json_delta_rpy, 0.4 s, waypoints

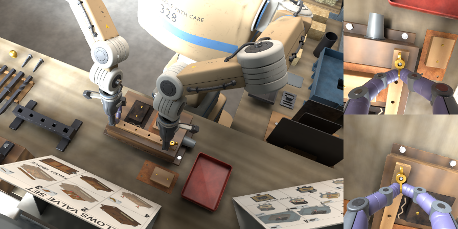R 415 -63 111, 0 0 -100, -94 -35 0, 0, tips 0 -7 146, 0 7 146. L 396 124 112, 0 0 -100, 94 34 0, 0, tips 0 6 145, 0 -9 146. Base. Camera 735 312 984, -43 -23 -87, -53 85 4

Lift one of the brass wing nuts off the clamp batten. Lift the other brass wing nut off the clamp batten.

{"right": {"position": {"x": -3.8, "y": -1.3, "z": 14.1}, "rotation": {"roll": 0.0, "pitch": 0.1, "yaw": 9.5}, "thumb": {"thumb_x": 0.0, "thumb_y": 15.0, "thumb_z": -7.8}, "index": {"index_x": 0.0, "index_y": -23.9, "index_z": -13.0}}, "left": {"position": {"x": 0.9, "y": 0.7, "z": 14.1}, "rotation": {"roll": -0.1, "pitch": 0.1, "yaw": 9.5}, "thumb": {"thumb_x": 0.0, "thumb_y": -15.7, "thumb_z": -7.7}, "index": {"index_x": 0.0, "index_y": 22.8, "index_z": -11.7}}, "base": {"forward": 0.1, "left": 0.2, "turn_left": 0.0}}
